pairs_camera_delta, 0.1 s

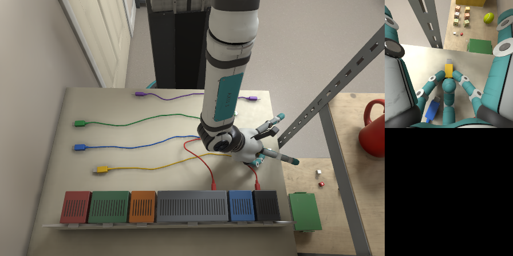R 217 73 796, 65 23 73, -52 83 20, 91, tips 0 -125 123, 111 -36 129, 10 10 146, 13 -17 93, -13 -7 146. Base. Camera 756, 6 -43 -90

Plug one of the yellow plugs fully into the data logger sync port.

position x=-1 y=-2 z=-3 grip=-14 thumb thumb_x=+0 thumb_y=+0 thumb_z=+0 index index_x=-1 index_y=+0 index_z=+1 middle middle_x=-11 middle_y=-9 middle_z=-8 ring ring_x=+0 ring_y=+0 ring_z=+0 little little_x=+12 little_y=+8 little_z=-8 | base forward=+0 left=+0 turn_left=+0.0
